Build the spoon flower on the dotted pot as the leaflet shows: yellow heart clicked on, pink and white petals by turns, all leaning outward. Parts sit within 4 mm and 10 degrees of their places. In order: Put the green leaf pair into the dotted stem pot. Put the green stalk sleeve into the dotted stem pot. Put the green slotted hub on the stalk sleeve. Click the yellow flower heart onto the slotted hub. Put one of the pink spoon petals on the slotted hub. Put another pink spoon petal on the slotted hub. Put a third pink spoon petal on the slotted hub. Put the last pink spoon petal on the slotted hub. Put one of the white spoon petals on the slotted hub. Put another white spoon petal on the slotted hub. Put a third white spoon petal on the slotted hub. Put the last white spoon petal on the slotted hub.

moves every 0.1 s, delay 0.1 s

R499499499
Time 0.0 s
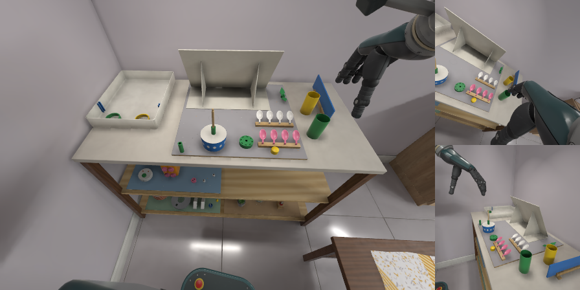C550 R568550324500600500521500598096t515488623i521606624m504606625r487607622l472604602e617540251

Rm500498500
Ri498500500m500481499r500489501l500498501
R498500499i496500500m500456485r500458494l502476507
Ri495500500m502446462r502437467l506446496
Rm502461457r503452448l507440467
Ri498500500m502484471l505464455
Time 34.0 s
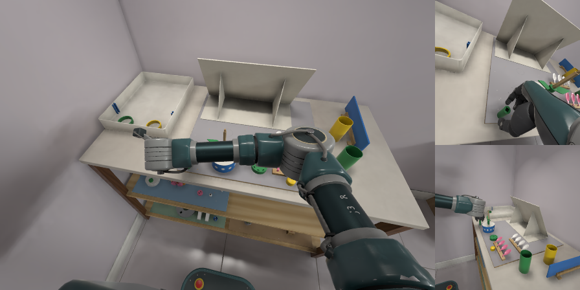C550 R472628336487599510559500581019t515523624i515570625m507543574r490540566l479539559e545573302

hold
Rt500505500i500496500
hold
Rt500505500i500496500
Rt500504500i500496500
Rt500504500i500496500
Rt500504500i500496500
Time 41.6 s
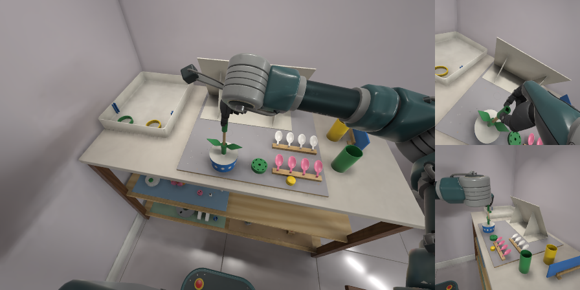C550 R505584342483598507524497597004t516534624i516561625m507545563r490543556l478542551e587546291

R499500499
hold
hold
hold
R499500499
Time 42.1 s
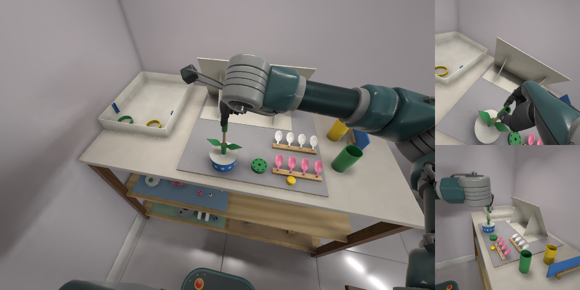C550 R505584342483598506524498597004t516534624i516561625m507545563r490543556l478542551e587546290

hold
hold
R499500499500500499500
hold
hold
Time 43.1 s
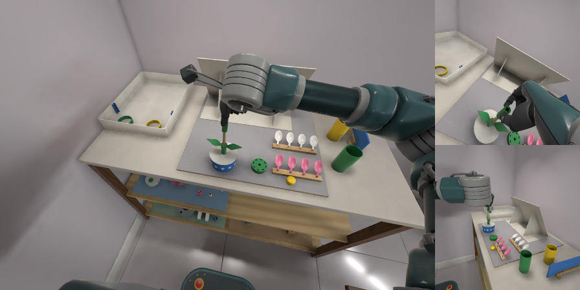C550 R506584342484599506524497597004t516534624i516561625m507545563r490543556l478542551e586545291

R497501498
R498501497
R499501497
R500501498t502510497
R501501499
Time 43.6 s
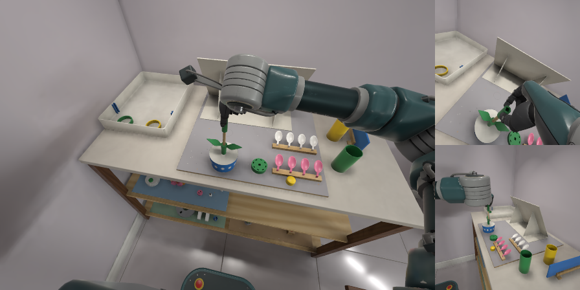C550 R505584341484599506523497597004t516534624i516561625m507545563r490543556l478542551e586545291

hold
R500499500
R498499501
R498500501
hold
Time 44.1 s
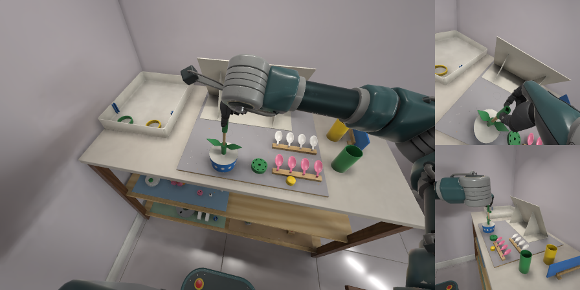C550 R506584342484599506524498597004t516534624i516561625m507545563r490543556l478542551e587545290

R498500498
hold
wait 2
R499500499
R499502499
R499503499
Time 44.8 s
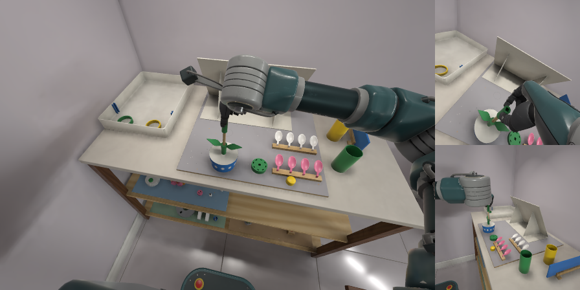C550 R505584341484599506523497597004t516534624i516561625m507545563r490543556l478542551e587546290

R499504499
hold
hold
hold
R498508500
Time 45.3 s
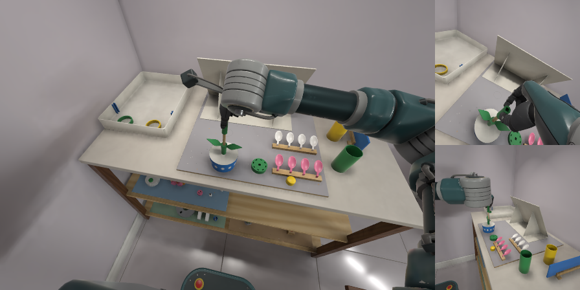C550 R506585341484599506523497597004t516534624i516561625m507545563r490543556l478542551e587546290

R498516500
R499522499
R499522499
R499522499
R499521499
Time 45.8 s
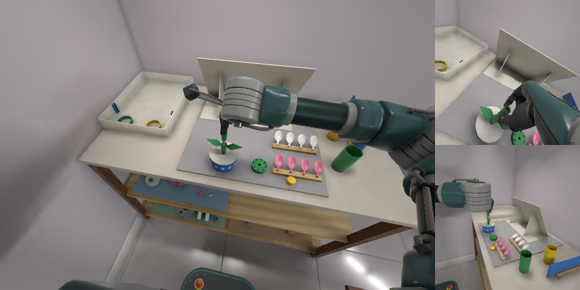C550 R505594342484599506523498597004t517534624i516561625m507545563r490543556l478542551e587550290

R499516499
R499510499
hold
R499501499
hold
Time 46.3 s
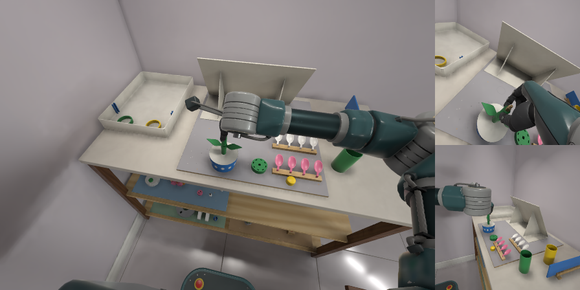C550 R506600341484599506523497597004t517534624i516561625m507545563r490543556l478542551e587554290

hold
Rt500505498i500495498
Rt500499500i500499500
Ri500501500
Rt500499500i500502500
Rt500498500i500502500
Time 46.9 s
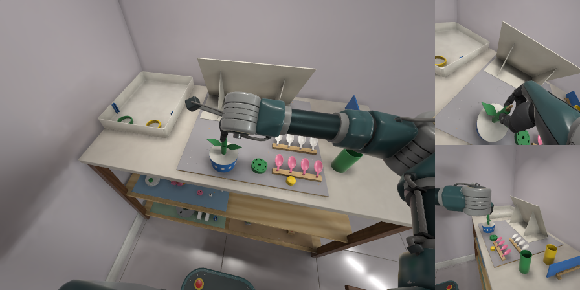C550 R506600341484599506523497597007t516532624i516563625m507545563r490543556l478542551e587554290

Rt500497500i500503500
Rt500491500i500508500m500499504r500500503l500499503
Rt499487500i499513500m500499506r500499504
Rt499483500i499516500m499500506r500497505l501498506
Rt499482500i499517500m499500506r500498505l500500503
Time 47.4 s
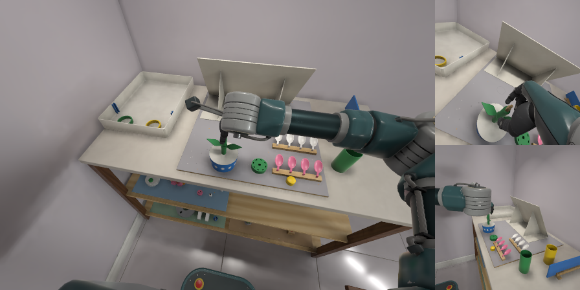C550 R506600341484599506523497597028t515518625i515577625m507544568r490541560l478540554e587554290

Rt500486500i500513500m500500505r500499505l500500503
Rr500501503l500500502
Rt500496500m500500502r500500502
Rl500500501
Rr500500501l500500501
hold
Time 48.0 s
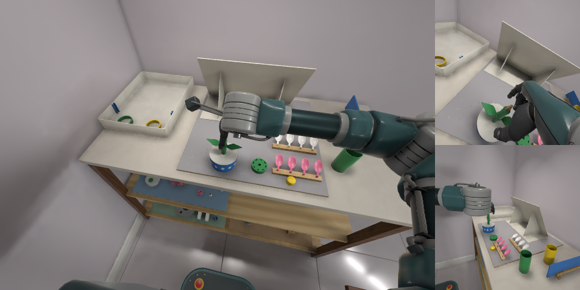C550 R506600341484599506523497597049t515503625i515590625m506544574r490540566l478540559e587554290

R499495499l501499501
R501487499
R503476498
R504467498
R509474497500501497500
R519496495498503493500
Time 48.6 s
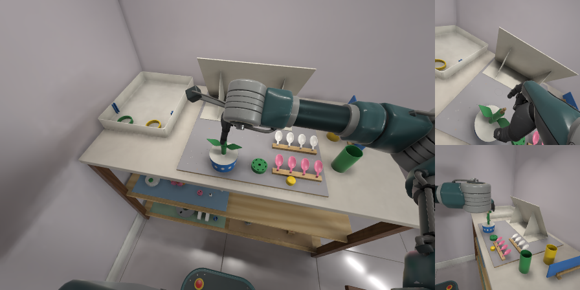C550 R507590341484599507524497597049t515503625i515590625m506544574r490540566l479539559e588548289

R528520494497504490500
R531534495496504489500
R531539495496504488500
R530540495496504488500
R529541495496504488500
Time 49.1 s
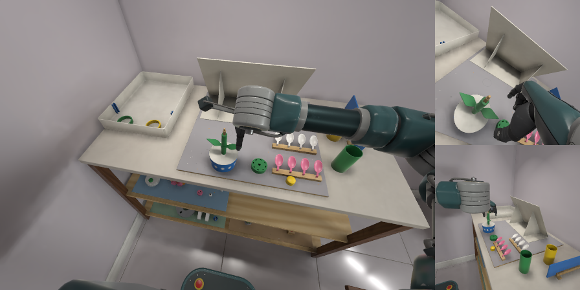C550 R521600339500600502529498596049t515503625i515590625m506544574r490540566l479539559e592550287

R529541495496504488500
R527539495496504489500
R522536496497503491500
R515531497498502494500
R507525498
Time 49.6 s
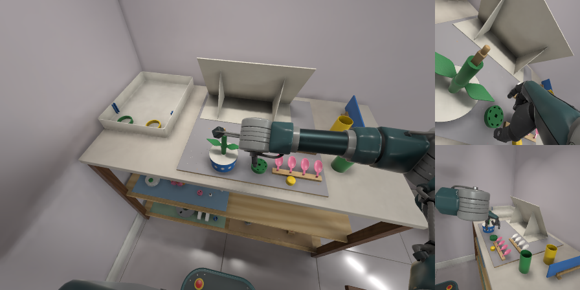C550 R537622336519598494535499594049t515503625i515590625m506544574r490540566l479539559e594558285

R501516499
R499507499
hold
hold
hold
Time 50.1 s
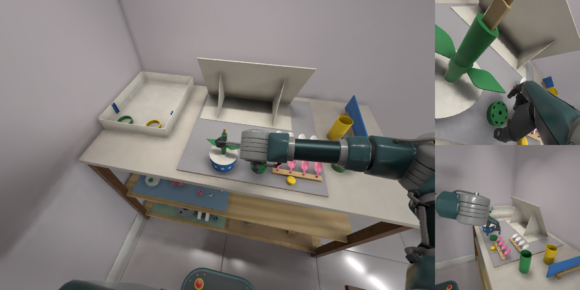C550 R538628336521598493535499594049t515503625i515590625m506544574r490540566l479539559e593560285

hold
R499508499
R500516499
R500519498
R499515499
R499508499500501500500
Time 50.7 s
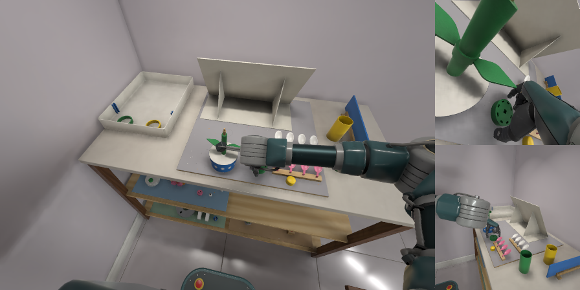C550 R538634335521598493535499594049t515503625i515590625m506544574r490540566l479539559e593563284

R499503499
R499500499500500500500
hold
R499499499
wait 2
R499499500
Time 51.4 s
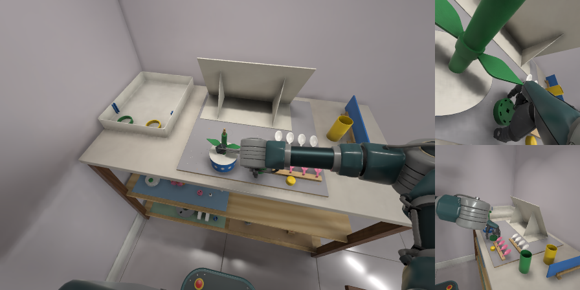C550 R538635335521598493536499593049t515503625i515590625m506544574r490540566l479539559e593564284

hold
hold
R499499499
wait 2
Rt500504500i500495500
hold
Ri500495500
Rt500503500i500495500
Rt500503500i500495500
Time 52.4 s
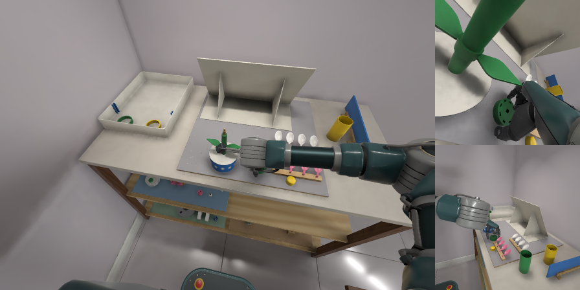C550 R538635335521598493536499593043t515507625i515584625m506544574r490540566l479539559e593564284

Rt500503500i500495500
Rt500503500i500495500
Rt500503500i500495500
Rt500501500i500497500
Rt501506499i501494499m500500498r500500498l500500499
Rt501511499i501490498m500500497r500500497l500500497
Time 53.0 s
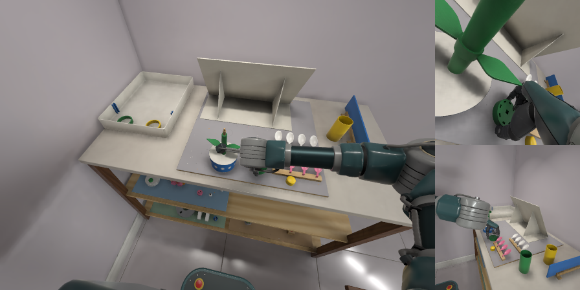C550 R538635335521598493536499593038t515509625i515579626m506544574r490540566l479539559e593564284

Ri501490499m500500497l501500497
Rt500513499i501488498m500500497r500500497
Ri501488499m500500497r500500497l501501498
Rm500500497l500500498
Rm500500497r500500497l500500498
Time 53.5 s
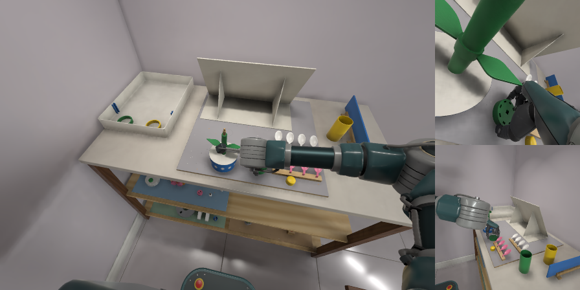C550 R538635335521598493536499593036t515510624i515578625m506544568r491540561l479540555e593564284

hold
Rm500500497r499501497l500501498
hold
Rm500500497l500501498
R499500499m500501498r500501498
hold
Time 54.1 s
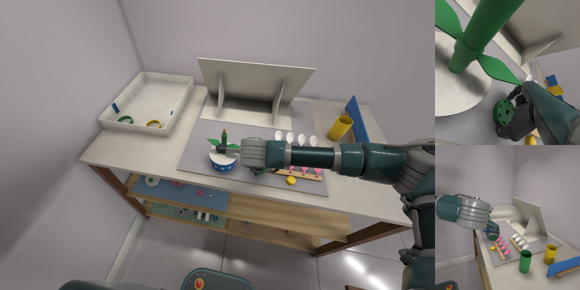C550 R538635335521598493536499593036t515510624i515578625m506545563r490541557l478541551e593564284

hold
R499490499r500502499l500501499
R498479499
R494465501
R489457501
R484449502
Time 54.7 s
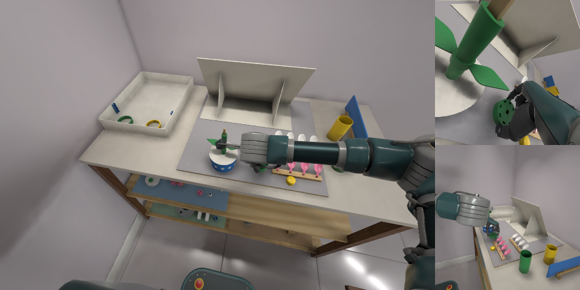C550 R537625336520598493536499593036t515510624i515578625m506545563r490543555l478542550e593558285

R482446502500499499500
R481444502
R481444502500499500500
R479445503499499500500e486467508
R477448503e480459508
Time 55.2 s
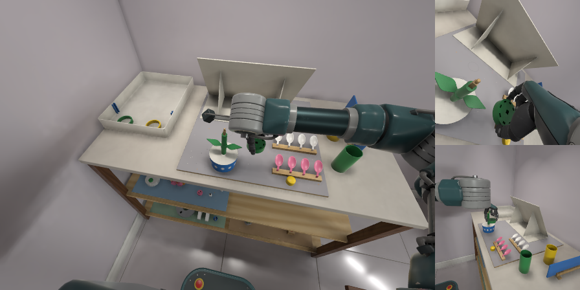C550 R529601337521598494535499594036t515510624i515578625m506545563r490543555l478542550e589546289

R469454504500498499500e472453509
R461464505e466462511
R456485507500498500500
R457505507
R470517504500499500500
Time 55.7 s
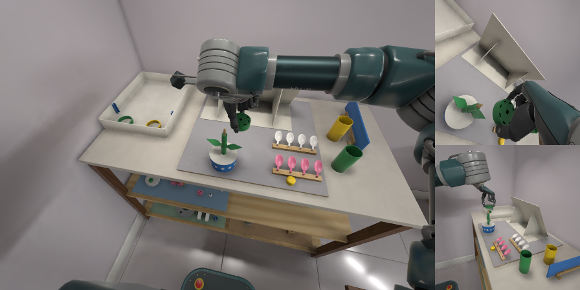C550 R511582340521598494532499595036t515510624i515578625m506545563r490543555l478542550e571529297

R484518501
R495512499
hold
hold
hold
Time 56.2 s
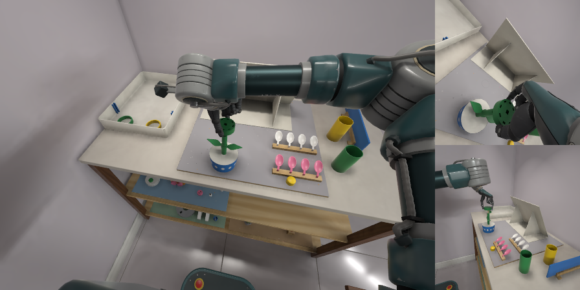C551 R505587341521598494532499595036t515510624i515578625m506545563r490543555l478542550e567532298

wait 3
R498500500
R498501502501500500500
R498503503
R499505502
R499506500
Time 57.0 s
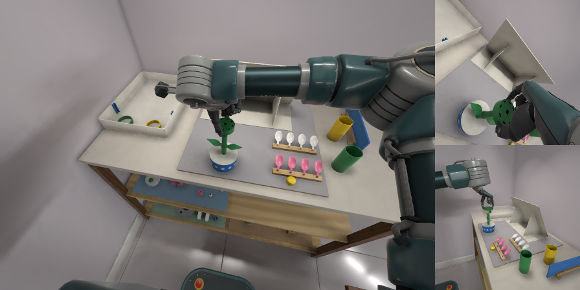C551 R505589342521598495532498595036t515510624i515578625m506545563r490543555l478542550e567532299

R499506499
R498505499
R499503500
R499502500
hold
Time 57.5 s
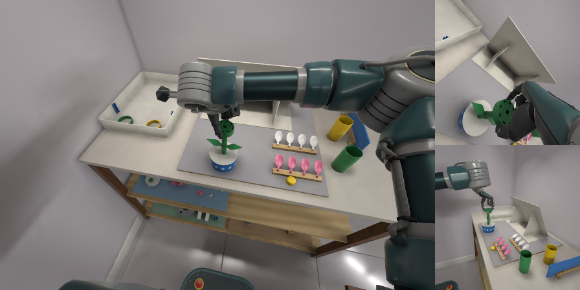C550 R505591343521598495532498595036t515510624i515578625m506545563r490543555l478542550e567534299

R498500499t502513499
R498500498
hold
R499500498
R500500499
R501501499
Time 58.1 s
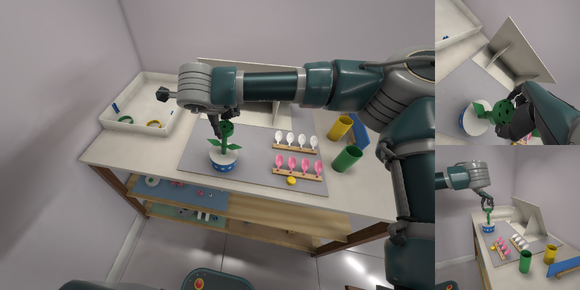C550 R505591342521598495532498595036t516511624i515578626m506545563r490543555l478542550e566534299

R500501500
hold
R498500500
Rt500512499i501487498
R498502499
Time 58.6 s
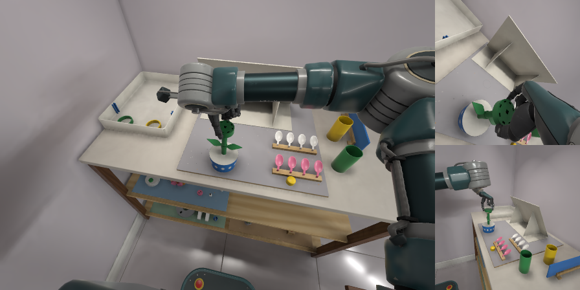C550 R505591342521598495532498595036t516510624i515578626m506545563r490543555l478542550e567534299

R499503499
R499504499
R499502499
hold
hold
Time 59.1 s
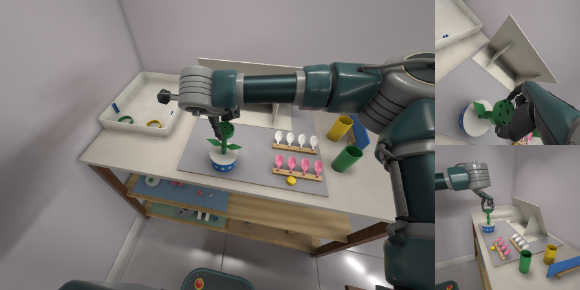C551 R505593342521598495532498595036t516510624i515577625m506545563r490543555l478542550e566535299

R499503499
R499506499
R499506499
R498504499
hold
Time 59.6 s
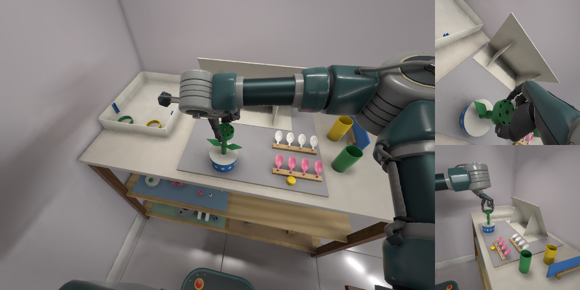C551 R505595342521598495532498595036t516510624i515577625m506545563r490543555l478542550e566535299

hold
hold
Rt500506500i501494499
Rt501500500i500499500
Rt500499500i500501500
Rt500499500i500501500
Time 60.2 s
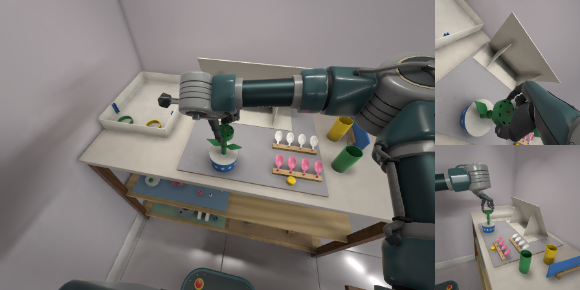C551 R505595342521598495532498595038t516509624i515579625m506545563r490543555l478542550e566536299

R499499499t500498500i500502500
Rt500497500i500503500
Rt500495500i500508500m500499504r500498504l500499503
Rt500498500m500499506
Rt500501500m500500506r500498507l501498506
Rm500500506r500500504l500499503
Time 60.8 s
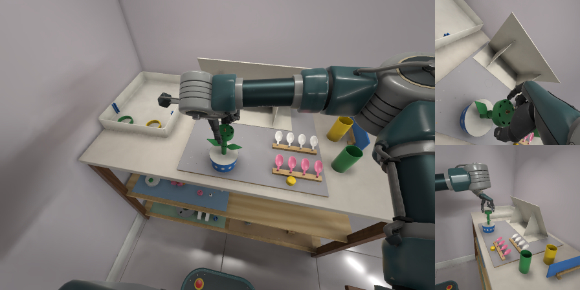C551 R505595342521598495532498595046t515504624i515587625m506544568r490541559l478541553e566536299

Rm500500505r500500504
Rl500500502
R499495499m500500502r500500502
R499487499r500500502
R499477499l501500501
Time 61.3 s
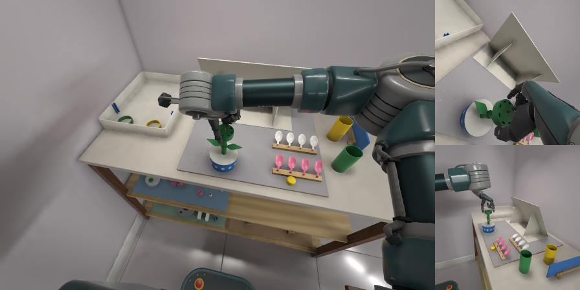C551 R505595342521598495532498595045t515506624i515588625m506544574r490541564l478540558e566535299

R499471499r500499501l501500501
R499473500
Rl500499501
R499496499
hold
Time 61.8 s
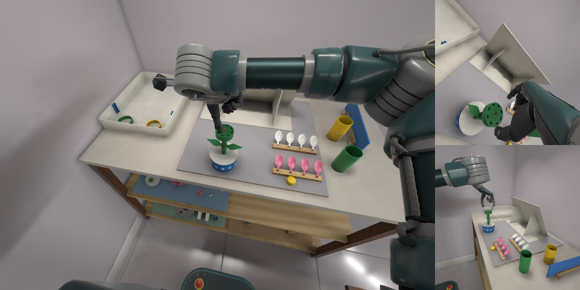C550 R505584342521598495532498595045t515506624i515588625m506544574r490540566l479539559e567530298

hold
R506504497501505501500t500503500i500497500
R514509494501510503500t500509500i500492500
R525516490502516504500t500501500i500499500e518500493
R532519487503520505500t500506500i500495500m500500499r500500499l500501499e521491489
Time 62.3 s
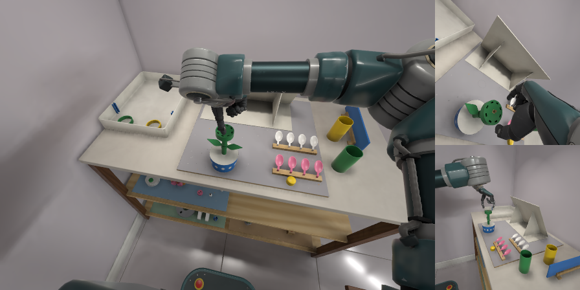C551 R511587340517598494543498590037t515512624i515583625m506544574r490540566l479539559e571531297

R538522485504524506500t500501500i500498500m500499500r499500500l501500500e523492487
R540524484504527507500t500503500i500495500e527504488
R541526484505528507500t500503500i500496500m500500501l500500501e528512488
R541527484505528506500t500504500i500496500e525506487
R541526483506527505500t500504500i500496500m500500499r501500499l500500499e523505486
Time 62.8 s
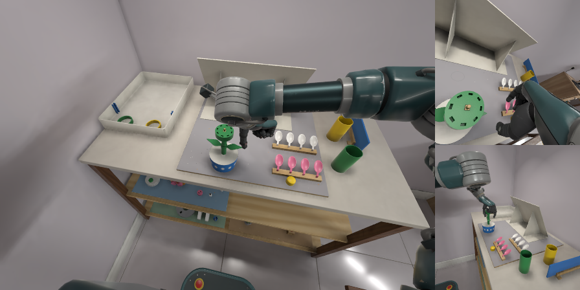C550 R530600333503600498578499562030t515516624i515577626m506543574r489540566l478539560e583531290

R541525483507527504500t500501500i500499500m500501500r501500500l501500500
R540526483507527503500m500501500
R540526483507528503500m500500501
R540525483508528502500
R539526483508527501500
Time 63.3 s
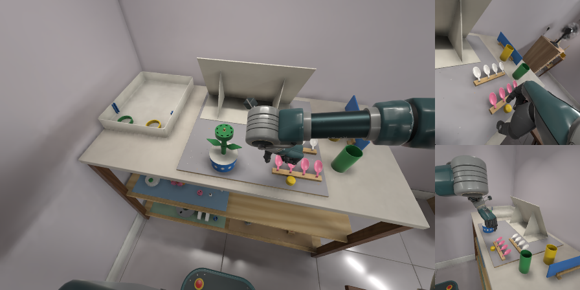C550 R549611326498600509597499524028t515517624i515576626m506544575r490540566l479539560e593537284

R535526484508524500500t500501500
R529526487506521500500
R518524492504513500500
R507521496502506500500
R501512498
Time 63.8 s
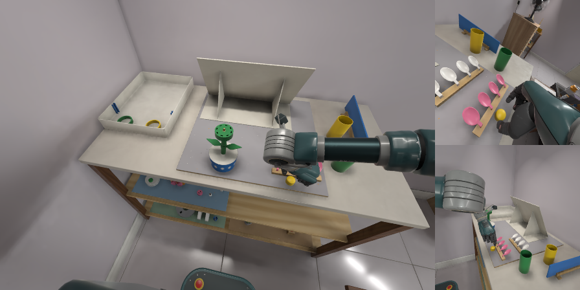C550 R563624320502598520600500490028t515517624i515576626m506544575r490540566l479539560e601546277

R499504499
hold
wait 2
R499508500
R500516500
R500520499
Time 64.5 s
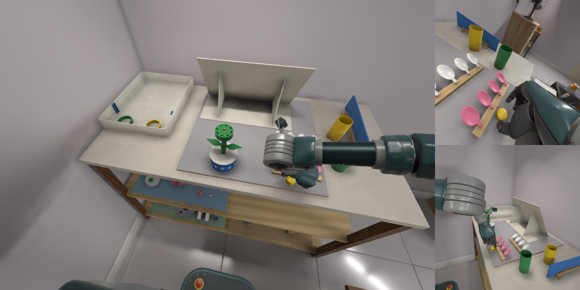C550 R564629320503598520599499489027t515517624i515576626m506544575r490540566l479539560e601550278

R499516499
R498509499
hold
hold
hold
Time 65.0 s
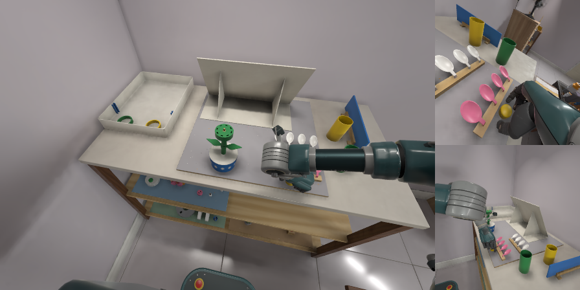C550 R564634320503598520599499490027t515517624i515576626m506544575r490540566l479539560e600552279

Rt500505500i500495500
hold
Ri500495500
Rt500504500i500494500
Rt500504500
Rt500504500i500494500
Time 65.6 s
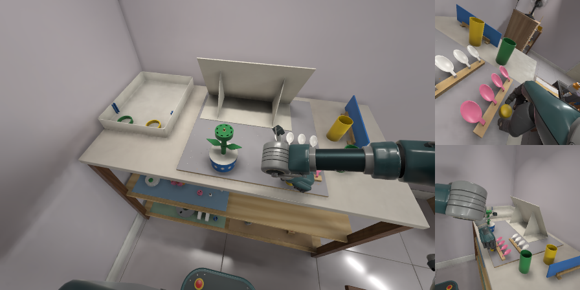C550 R564634320503598520599499490018t515523624i515569626m506543575r490540566l479539560e600552279

Rt500504500i500494500
Rt499500500i500498500
Rt501517495i502483494m500500498r500500499l500500499
Rt503533487i505468485m500500497r500500497l500500497
Rt506544478i509460476m500500497
